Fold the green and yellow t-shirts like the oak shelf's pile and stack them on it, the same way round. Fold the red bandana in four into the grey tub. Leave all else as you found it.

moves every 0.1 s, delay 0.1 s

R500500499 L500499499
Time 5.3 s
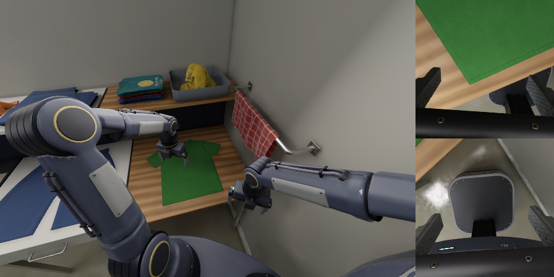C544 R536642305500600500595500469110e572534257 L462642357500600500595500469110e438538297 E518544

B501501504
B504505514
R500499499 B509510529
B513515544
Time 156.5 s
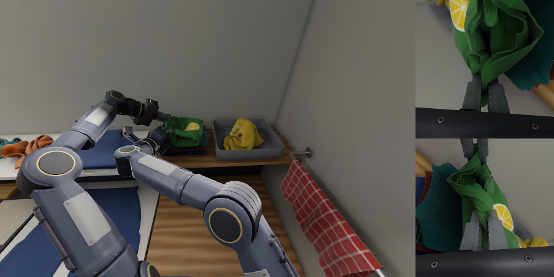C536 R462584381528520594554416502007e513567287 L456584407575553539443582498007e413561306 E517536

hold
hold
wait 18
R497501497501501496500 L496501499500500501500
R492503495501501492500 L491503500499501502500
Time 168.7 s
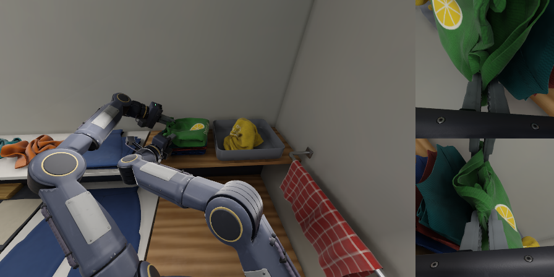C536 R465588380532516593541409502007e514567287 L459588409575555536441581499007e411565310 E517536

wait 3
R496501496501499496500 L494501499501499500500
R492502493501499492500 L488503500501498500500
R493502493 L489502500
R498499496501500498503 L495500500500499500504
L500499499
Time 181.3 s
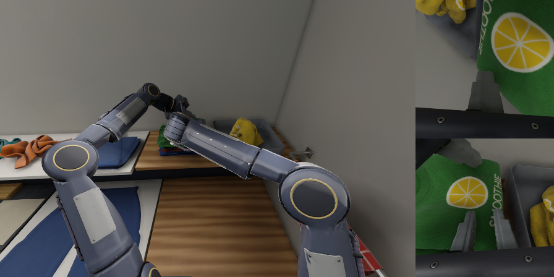C536 R488580383511555583597475503022e545554289 L485580409567562540433574497000e420561313 E517536

R513478493499502506508 L488484491
R518481490499503506500 L484487488
R523482489499503507507 L480488486
R526484487499502507500 L477490484
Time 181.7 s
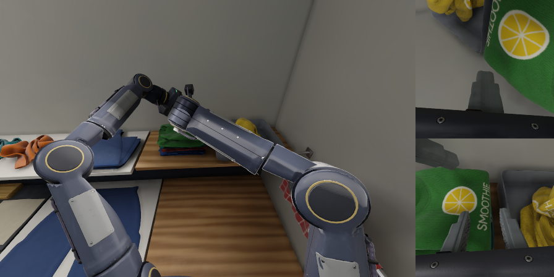C536 R493571380510557581598482501037e549551286 L479573406567562540433574497000e420558310 E517536

R531485486498502507508 L474490482
R535487484498503507500 L471492480
R539489483498503507508 L467493478
R543493481498502507500 L464495476
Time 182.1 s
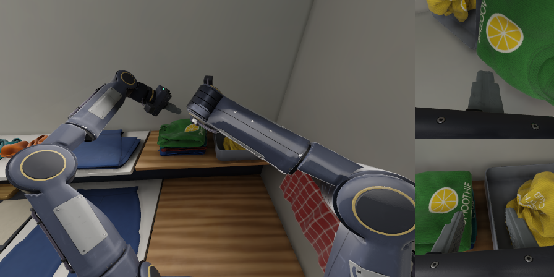C536 R505565375506560580600492498052e561547280 L468569399567562541433574497000e415556302 E517536

R542496482498502506500 L465497477
R529497487499502504500 L477499484
R511499494 L492499493
hold
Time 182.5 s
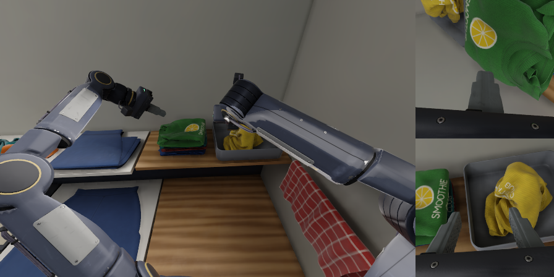C535 R520563369504562579600500495060e574543271 L455568392567562541433574497000e412553293 E517536

hold
hold
hold
R501498498
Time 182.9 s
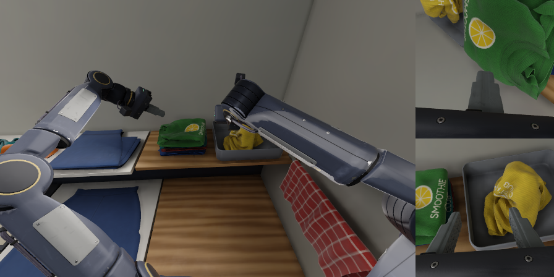C536 R521563369504562578600500495060e574543270 L455568392567562540433574497000e412553292 E517536

R501498498
hold
hold
R502499499
R503497502502500500500
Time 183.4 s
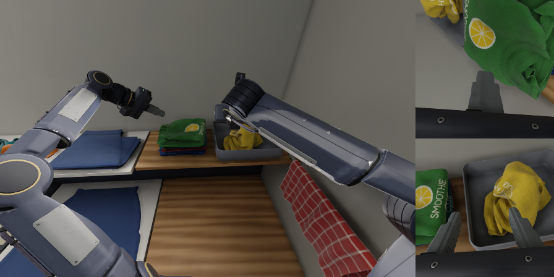C536 R521563369504562578600500495060e574543270 L455568392567562540433574497000e412553292 E517536

R504493508505499499500 L501499498
R506489516508499497500
R509484523512499495500e496500502
R510479528515498494500e494499501
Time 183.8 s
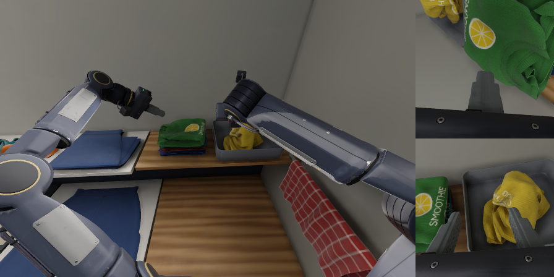C536 R522560373504557582600498496060e574544271 L455568392567562540433574497000e412553292 E517536

R511473531518497491500e494499501
R512468533520495488500e494500503
R511465533522494485500e494501504
R509462531523492482500e493501504
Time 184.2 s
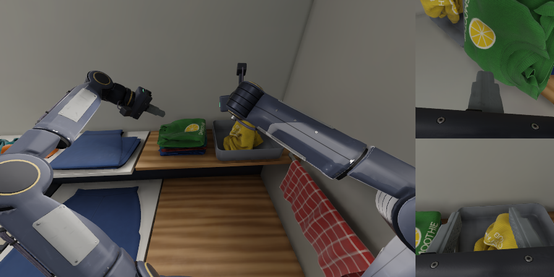C536 R526550386506535593599486499060e572543272 L455568392567562540433574497000e412553292 E517536

R504461528523490477500e492501504
R500461524523488473500e491500505
R493467519521487469500e491501505
R488475514519486465500e490501505
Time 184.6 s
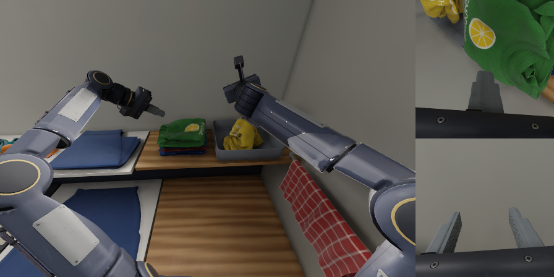C536 R528535399499503600590456503060e569544273 L455568391567562540433574497000e412553292 E517536

R483486510516485461500e489501505
R481499507512484459500e489501505
R482513504507484456500e489502506
R487528502502486455500e489502505
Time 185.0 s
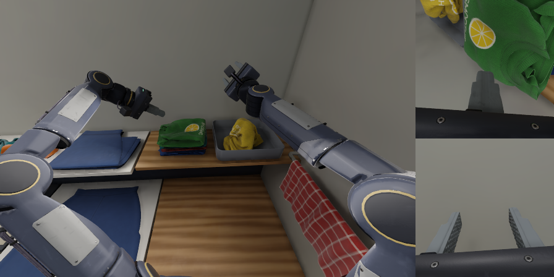C536 R522529405474488596553415503060e564544275 L455568391567562540433574497000e412553292 E517536

R496538499498487455500
R506546497494489455500
R518552495490491455500
R528551492488494459500
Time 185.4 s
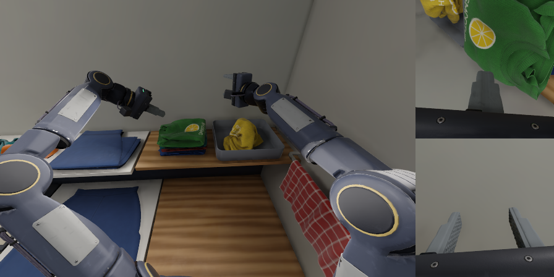C536 R518542405457509590497400509060e559544276 L455568391567562540433574497000e412553292 E517536

R539549488485497461500
R545543485484500464500
R548535482484502467500
R549527480484503471500
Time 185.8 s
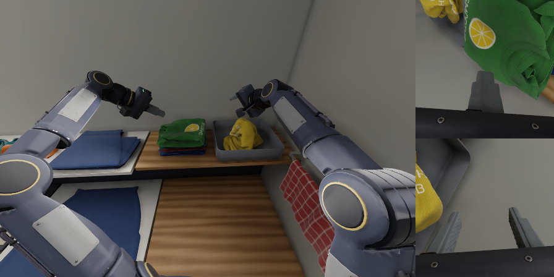C536 R531562402467549581442422524060e556545277 L455568391567562540433574497000e412553292 E517536

R546518479485504476500
R543514479487505479500e490502503
R535509482489505484500
R527505484492504488500
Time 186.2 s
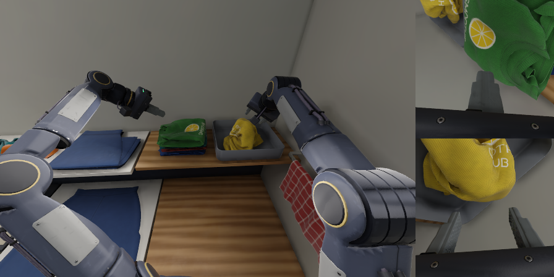C536 R553574394498574567418461542060e553545277 L455568391567562540433574497000e412553292 E517536

R520501488494503492500
R511500493497502496500
hold
R501500498
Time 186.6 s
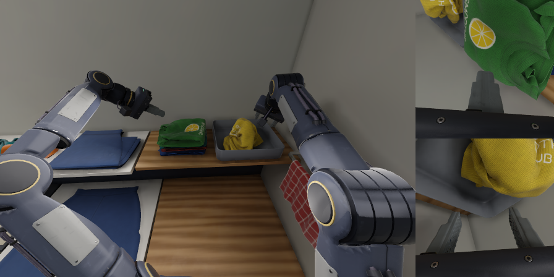C536 R561575389511580559416476548060e551545278 L455568391567562540433574497000e412553292 E517536

R500499498500500500500
hold
R502502500499500500495
R506510504497499499500
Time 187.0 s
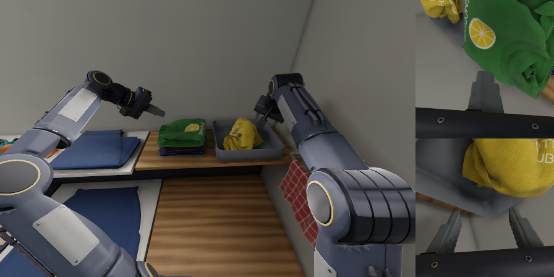C536 R561575389512580559416476549060e551545278 L455568391567562540433574497000e412553292 E517536

R509518508495498498489
R509521510494498498500
R509521509494498498484
R507521507494498498500
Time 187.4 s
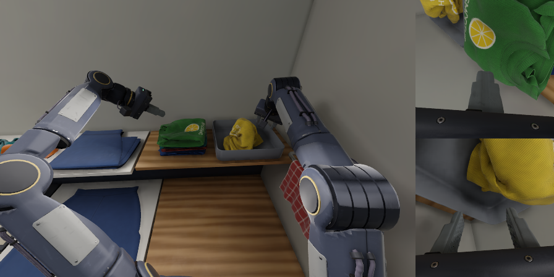C536 R564581393512583554415481548049e552550284 L455568391567562540433574497000e412553292 E517536

R505521505494498498497
R503522504494499498500
R502523503493499498500
R501524502493499499500
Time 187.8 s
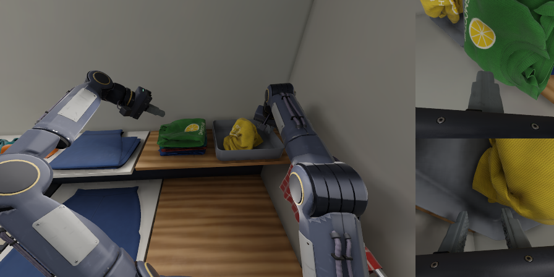C536 R566591396514587547413488548041e553556291 L455568391567562540433574497000e412553292 E517536

R501524502493499500496
R501525501493499500500
R501522500494500499500
R501513499
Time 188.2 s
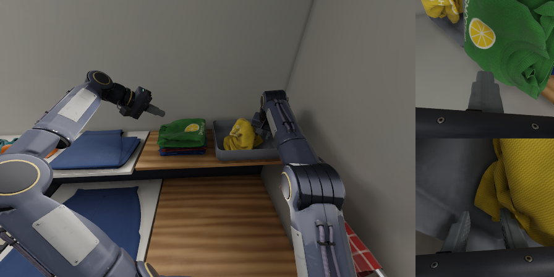C536 R566601397514592537412494547037e553564298 L455568391567562540433574497000e412553292 E517536

hold
R501499497
hold
hold
